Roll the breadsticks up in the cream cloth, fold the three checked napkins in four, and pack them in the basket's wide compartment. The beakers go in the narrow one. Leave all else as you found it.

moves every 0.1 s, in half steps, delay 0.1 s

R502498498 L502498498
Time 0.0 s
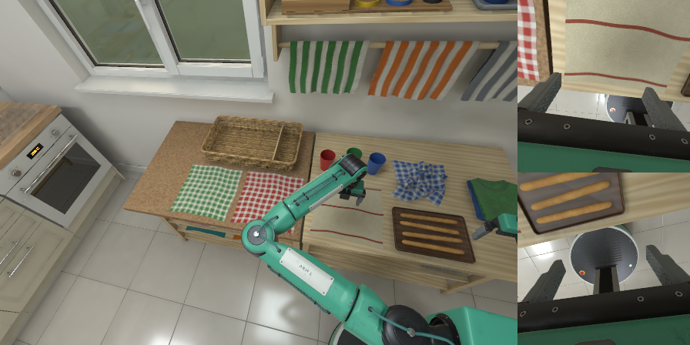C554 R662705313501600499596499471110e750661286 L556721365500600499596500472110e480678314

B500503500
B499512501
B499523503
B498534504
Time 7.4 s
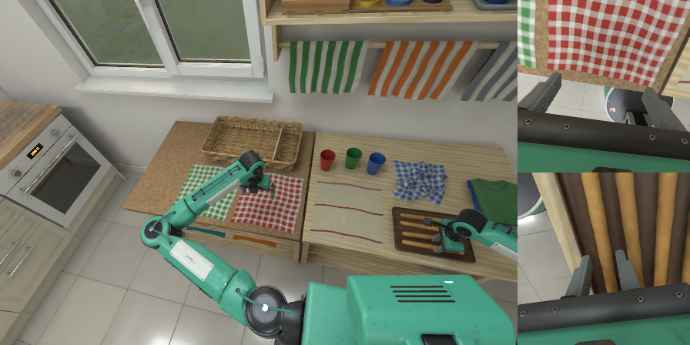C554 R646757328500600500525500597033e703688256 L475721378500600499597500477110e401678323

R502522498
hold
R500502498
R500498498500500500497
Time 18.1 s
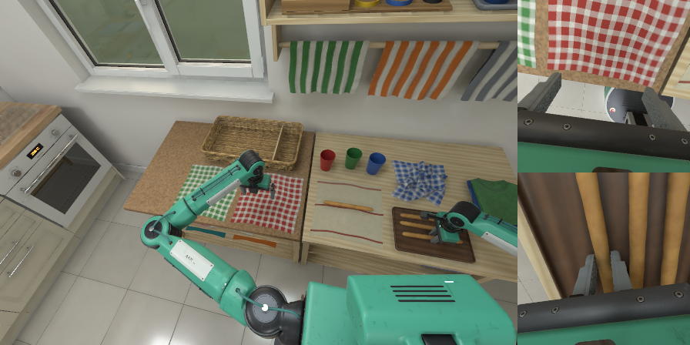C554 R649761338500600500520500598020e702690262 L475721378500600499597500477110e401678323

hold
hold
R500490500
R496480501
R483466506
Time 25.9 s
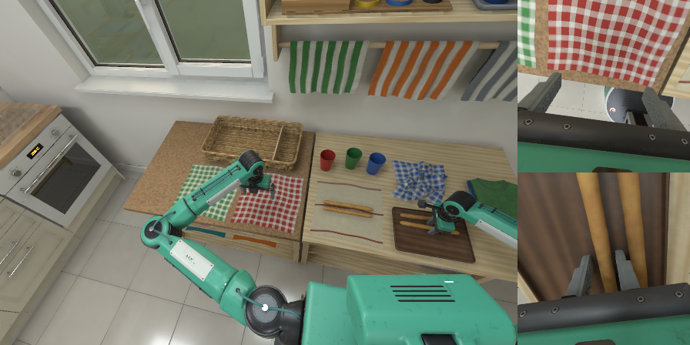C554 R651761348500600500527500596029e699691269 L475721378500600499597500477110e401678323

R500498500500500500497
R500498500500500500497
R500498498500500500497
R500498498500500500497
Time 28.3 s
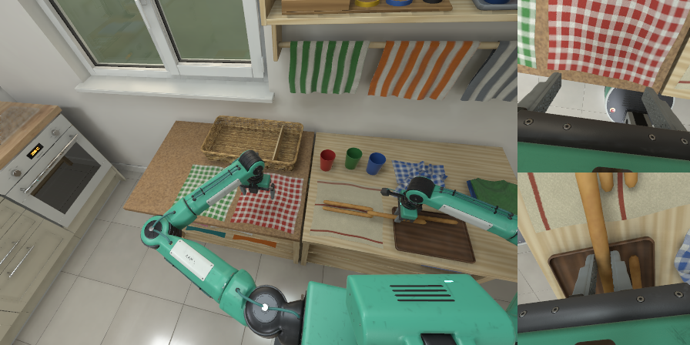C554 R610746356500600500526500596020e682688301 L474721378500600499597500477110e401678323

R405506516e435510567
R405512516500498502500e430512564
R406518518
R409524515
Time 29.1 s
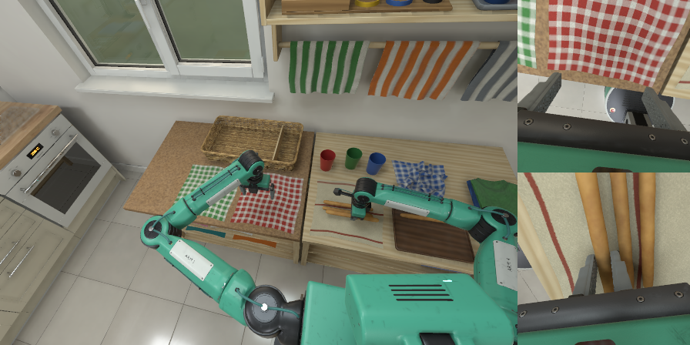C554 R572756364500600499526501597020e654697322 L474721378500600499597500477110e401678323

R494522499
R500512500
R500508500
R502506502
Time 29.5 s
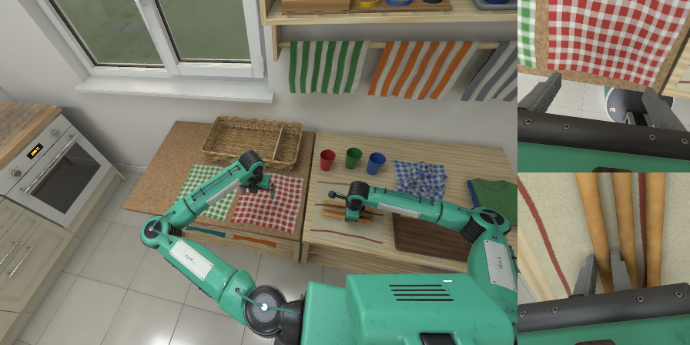C554 R570761364500600500526501597020e653699322 L474721378500600499597500477110e401678323

R503504503
R503502503
R503500505
R506500507
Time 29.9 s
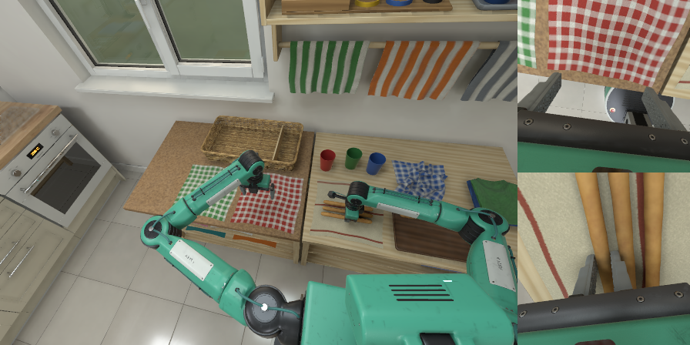C554 R570762365500600500525501597020e653699323 L474721378500600499597500477110e401678323

R506498507
R503498505
R503498505
hold
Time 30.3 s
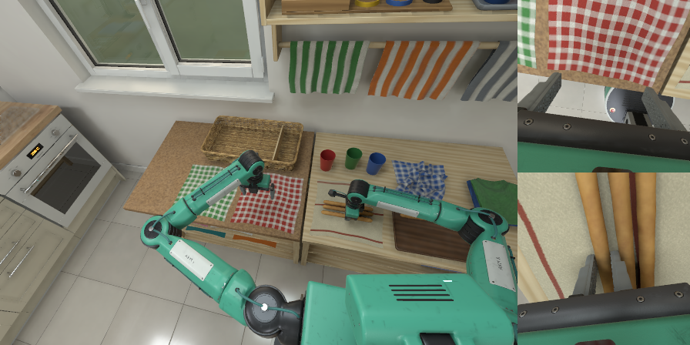C554 R571762367499600500525501597020e652699323 L474721378500600499597500477110e401678323

hold
hold
R502498498502500500506
hold
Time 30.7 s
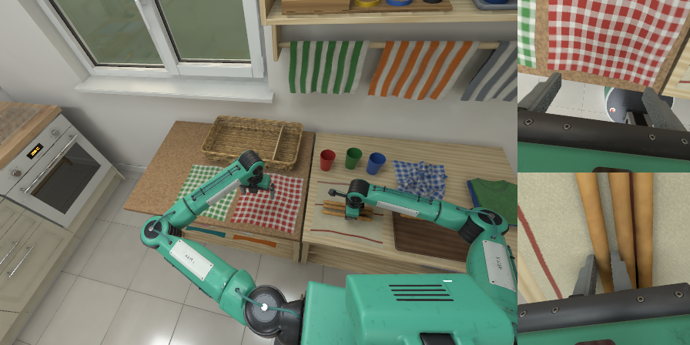C554 R571762368500600500525500597020e653699323 L474721378500600499597500477110e401678323

hold
hold
R500486500
R500466500e497478507
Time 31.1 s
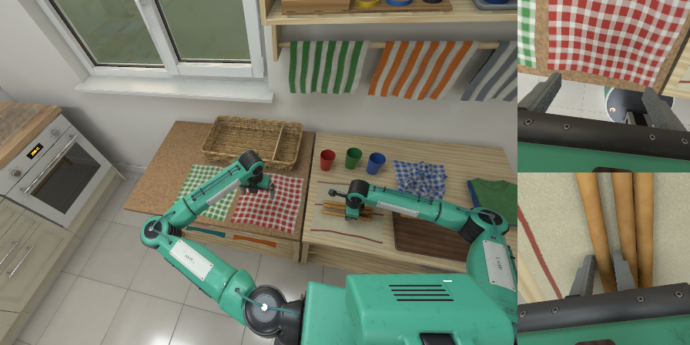C554 R571762368500600500525500597026e653699323 L474721378500600499597500477110e401678323

R503460497
R507470496
R517476494
R536474494
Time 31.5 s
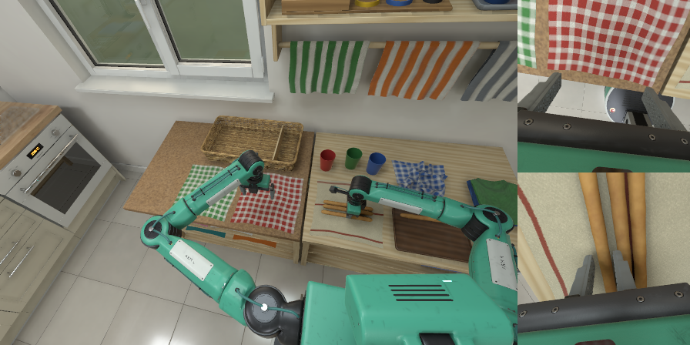C554 R572755367500600500525500597026e655694323 L474721378500600499597500477110e401678323

R558472492
R576472490500498500500
R585476488498498500503
R591482487e562482454
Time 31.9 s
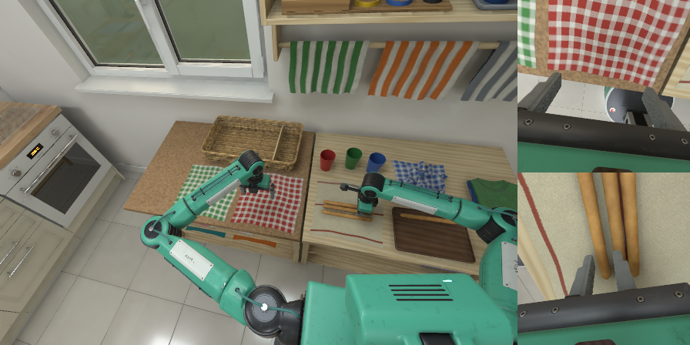C554 R586749366500600500525500597027e667691315 L474721378500600499597500477110e401678323

R594486488
R594488488
R594490488500498498500
R593492486
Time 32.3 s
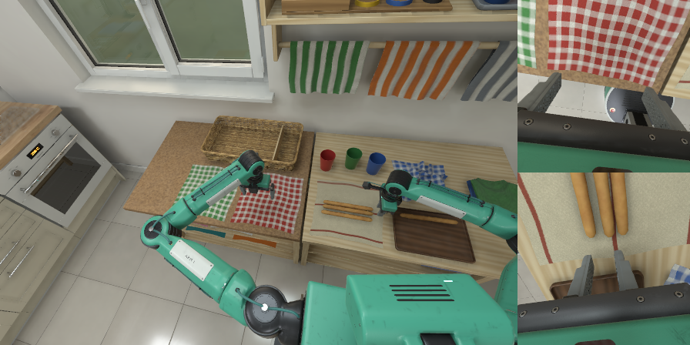C554 R606746364499600500524500597029e680689303 L474721378500600499597500477110e401678323

R593494486
R594498488500498500500e543492444
R594500488e539490445
R594504488e535494445
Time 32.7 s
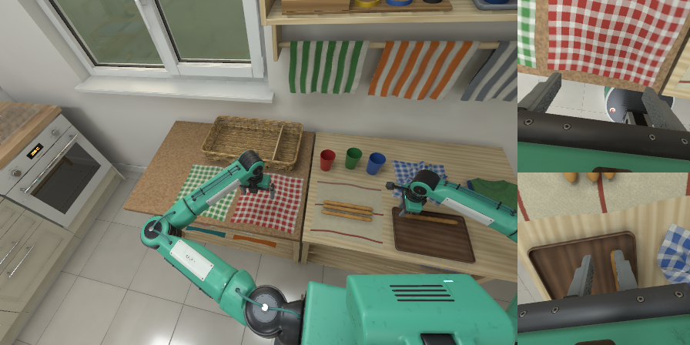C554 R627746361500600500523500597029e690687290 L474721378500600499597500477110e401678323

R591510487500500500503
R589514487
R579518489
R563524491
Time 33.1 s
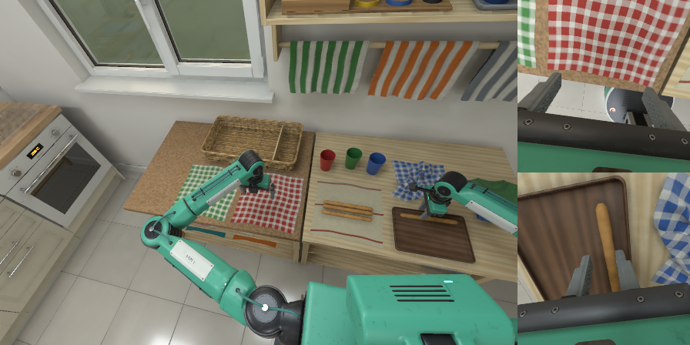C554 R647749359499600500522501597032e696687279 L475721378500600499597500477110e401678323

R541524493502498498500
R522520495
R508516498
R502516498
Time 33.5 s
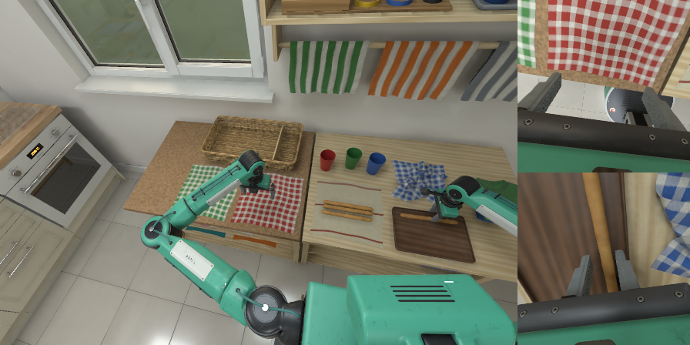C554 R655754358500600500522500598032e697689276 L475721378500600499597500477110e401678323

R498520498
R498524498
R500522498
R500518498
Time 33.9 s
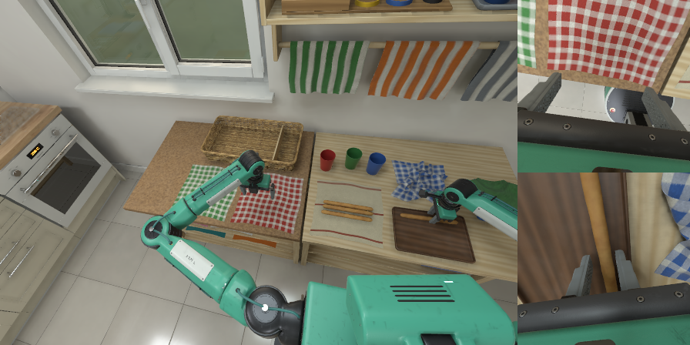C554 R655759358500600500522500598032e697691276 L475721378500600499597500477110e401678323

R500514498
hold
hold
R500498498500500500497
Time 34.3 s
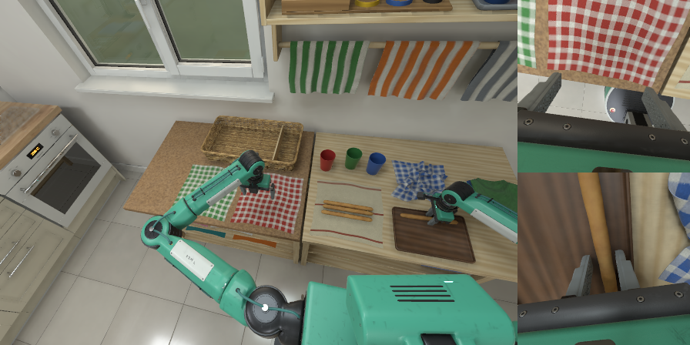C554 R655761358500600500522500598032e697692276 L475721378500600499597500477110e401678323

hold
hold
R502498498500500500497
hold
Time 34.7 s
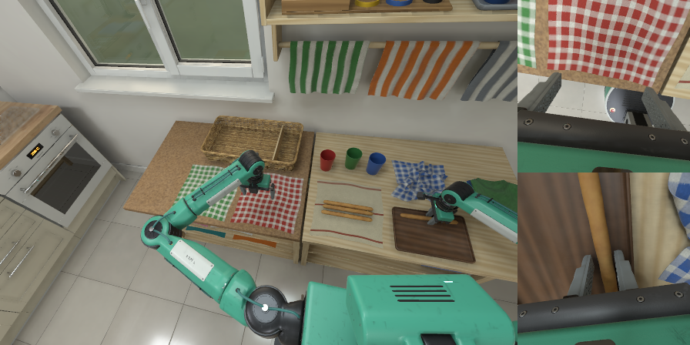C554 R654761358500600500522500598026e697692276 L475721378500600499597500477110e401678323

R500498500500500500497
hold
R500498498500500500497
Re499494504
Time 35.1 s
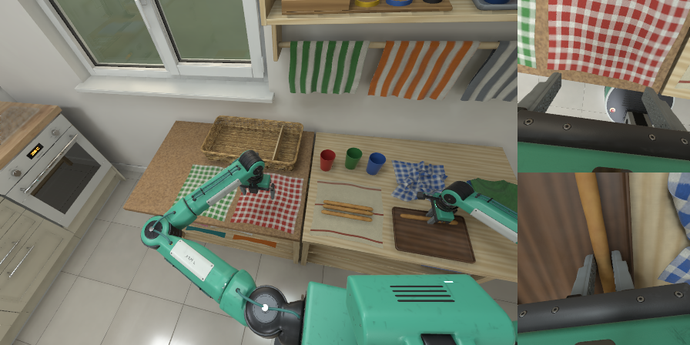C554 R655761358500600500522500598020e696692276 L475721378500600499597500477110e401678323

R500498498500500500497
hold
hold
R502498498
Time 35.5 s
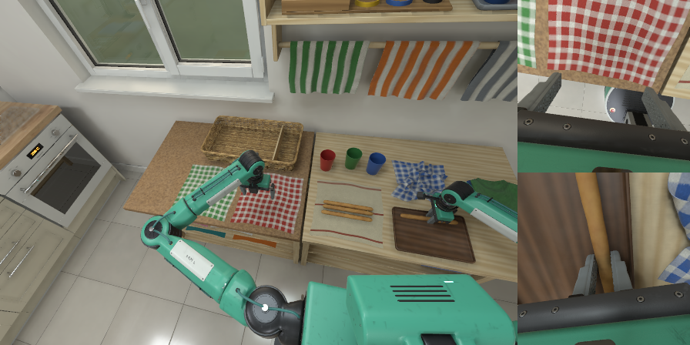C554 R654761358500600500522500598020e697691276 L475721378500600499597500477110e401678323

hold
hold
hold
R498490498
R496482499
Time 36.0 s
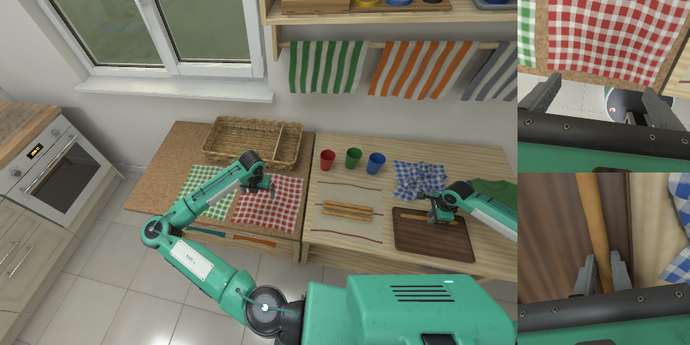C554 R654760358500600500522500598020e697691276 L475721378500600499597500477110e401678323

R487470499
R473460500500502500500
R449456501
R430458499
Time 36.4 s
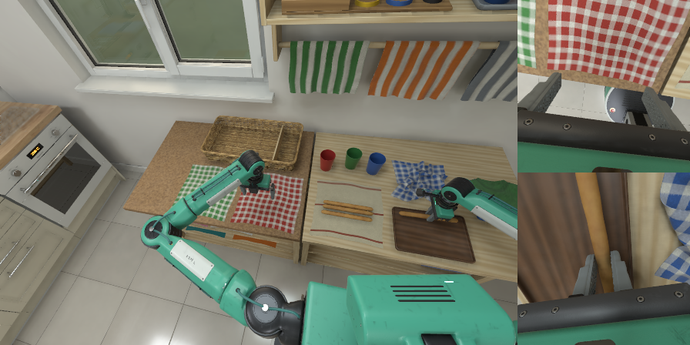C554 R648753358500600500523500597020e696689279 L475721378500600499597500477110e401678323

R418464499500500502500
R412472500e476490548
R408480499
R406486500500502500500 L500498498
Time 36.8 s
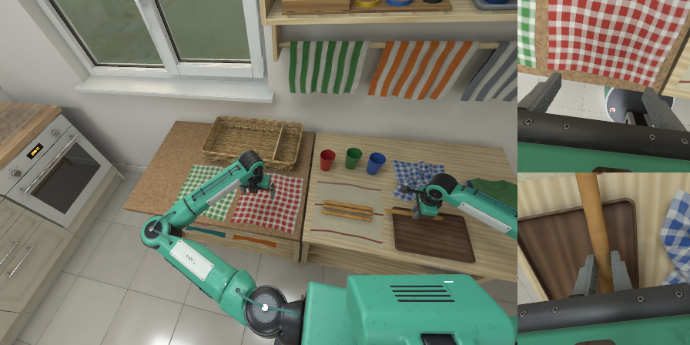C554 R629747358500600500523500597020e691687289 L475721378500600499597500477110e401678323

R408492499
R408494499
R408498499
R408500499e449506558
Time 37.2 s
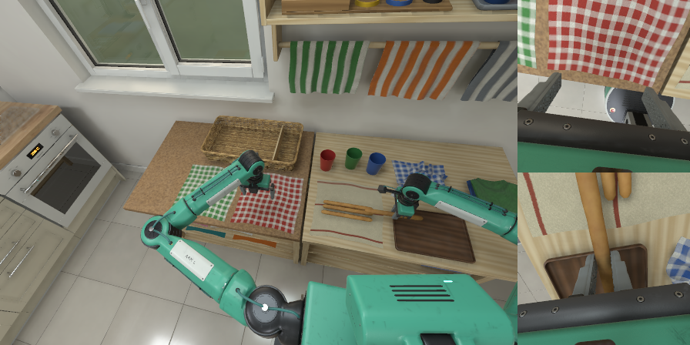C554 R608746359500600500524500597020e681689301 L474721378500600499597500477110e401678323

R408504499e447504556
R408508499500502502500e442508555
R410514499
R412518498
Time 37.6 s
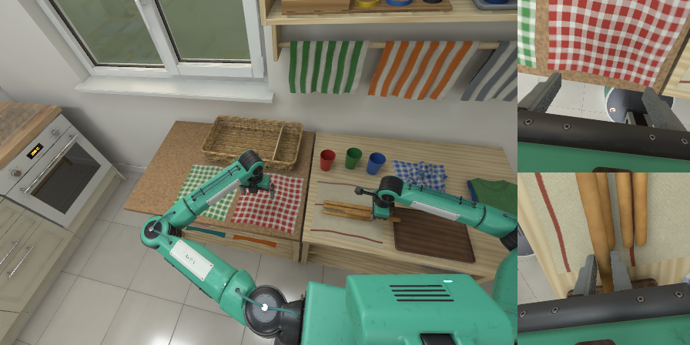C554 R588748359500600500525500597020e669691313 L474721378500600499597500477110e401678323

R416526500
R424532500
R442536498
R463536498
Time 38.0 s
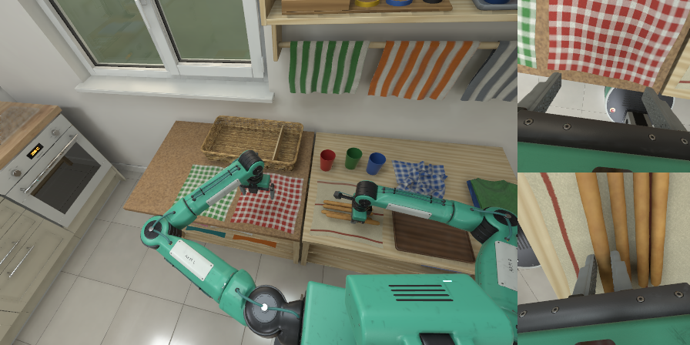C554 R571755359500600500525500597020e656696321 L474721378500600499597500477110e401678323

R483530497500502500500
R496520499
R500510500
R500508500
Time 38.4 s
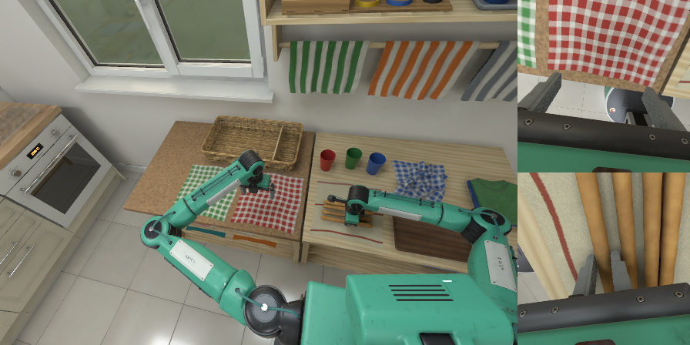C554 R569760359500600499525500597020e654699322 L474721378500600499597500477110e401678323

R502506502
R503504505
R506502507
R506500507
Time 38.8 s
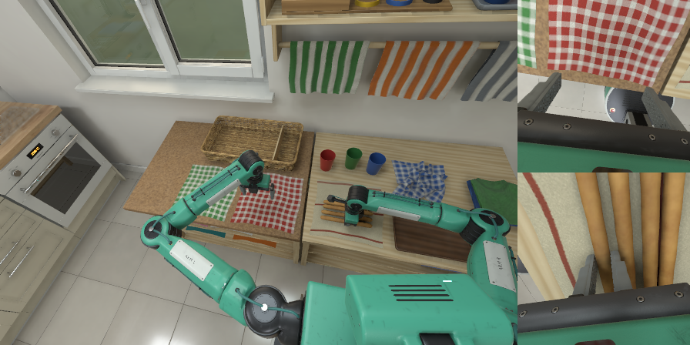C554 R569762361500600499525501597020e653700322 L474721378500600499597500477110e401678323

R504500507
R504498507
R504498507
R504498507
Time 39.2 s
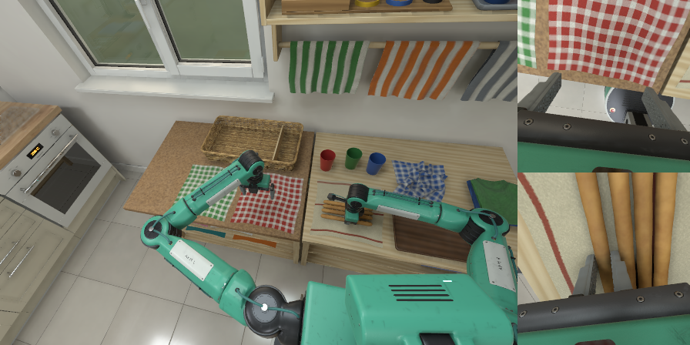C554 R570762363500600499525501597020e653700322 L474721378500600499597500477110e401678323

R503494503e498492502
R502490498
R502482498
R502476500
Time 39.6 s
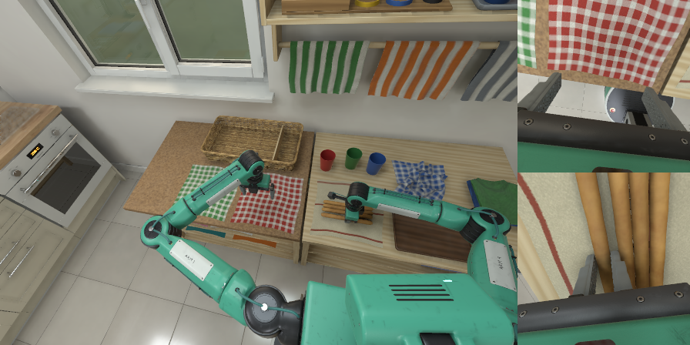C554 R570760364500600499525501597020e653698323 L474721378500600499597500477110e401678323

R504476507
R505478513
R506482517
R509486521
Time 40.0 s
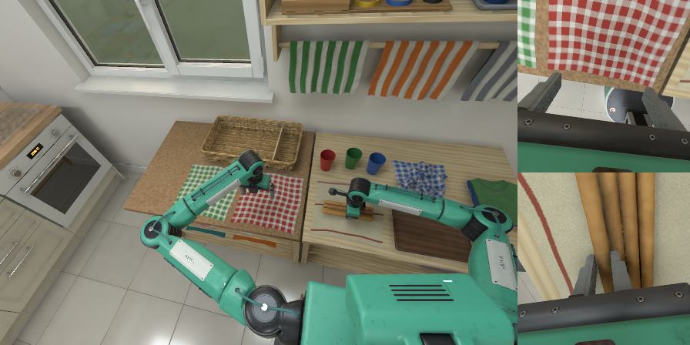C554 R571755367500600500525501597020e653695323 L474721378500600499597500477110e401678323

R509492523
R509500523
R509506521502500500500
R507510515
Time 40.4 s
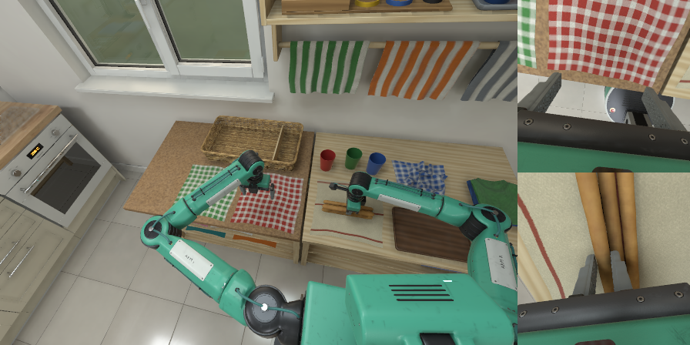C554 R572755372500600500525500597020e652695324 L474721378500600499597500477110e401678323

R506510507
R502508502
R502504500
hold
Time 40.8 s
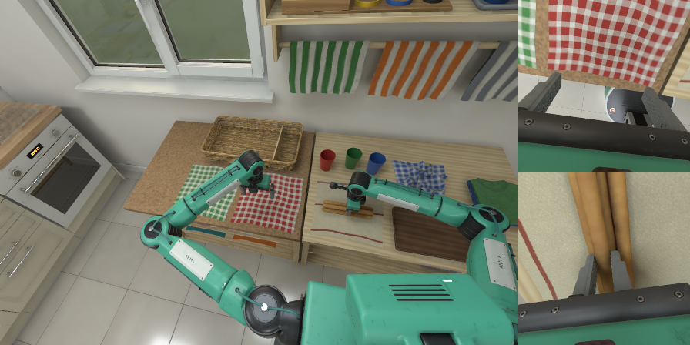C554 R573758373500600500525500597020e652696324 L474721378500600499597500477110e401678323

hold
R502498498500500500507 L505500497500502500500
R502496498 L509502494500506500496
R500482498 L514504491500510500500
R501466496 L522506489500514500492
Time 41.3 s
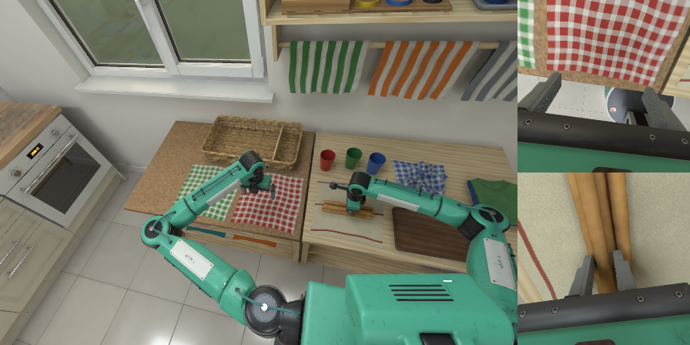C554 R573757373500600500525500597027e652696324 L475721377500600499597500474106e402678323

R506464491 L532510485500520500500
R512470481e515482495 L537514484502524500494
R524474458e532482485 L545514480502528500500
R536476437500500500503 L550516477500532500493
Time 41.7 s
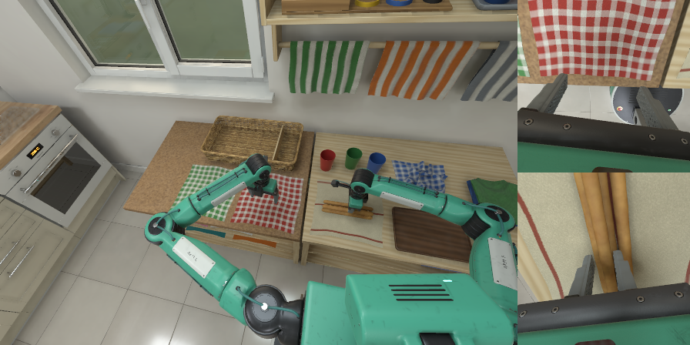C554 R575750370500600500525500597027e656691322 L482724375500600500591500459095e404679327

R544482427500502500500 L552516475500534500500
R545488423 L552516477500534500493
R544496421 L552514477500534500500
R545502423 L552514477500534500494
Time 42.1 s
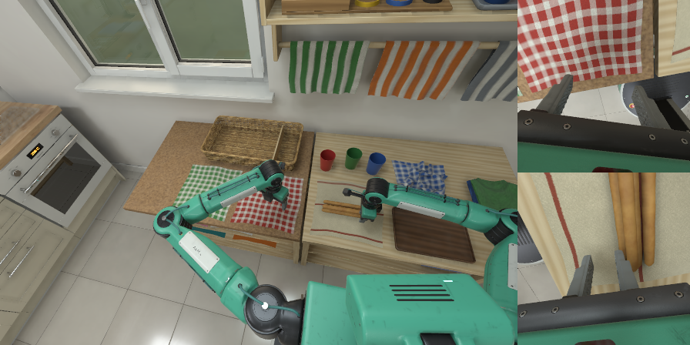C554 R584747354500600501526499597030e669691313 L494728370500600500577500436081e410681334

R545510425498502500500 L552516477500534500500
R542516430498502500503 L552516477500534500493e534504534
R530520449 L552516477500534500500
R516520472 L552514477502534500494
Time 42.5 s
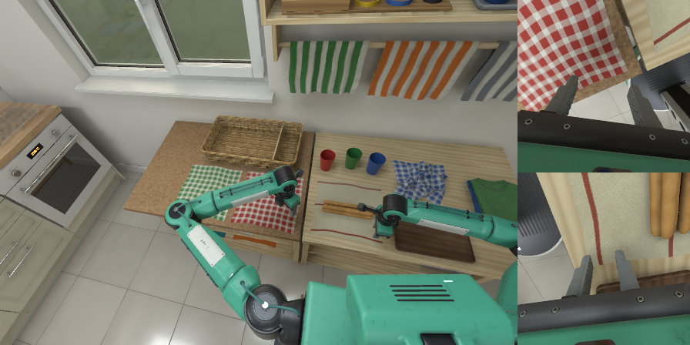C554 R593750339500600500527500596033e679693303 L505732365499600500558500418068e418683341

R506512489 L552518477500534500500
R501504496 L550518477500534498493
L550518477500534498500
L550518477500534500493
